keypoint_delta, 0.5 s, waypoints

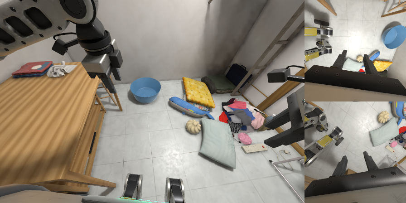R 312 251 116, 0 100 1, 60 -1 80, 50. L -128 219 282, 1 99 14, 9 -14 99, 50. Base. Head 5 48. Camera 451, 0 74 67, 100 0 0

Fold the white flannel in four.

R500500501500500499500501499 L501501501499499500499499500 B653500500
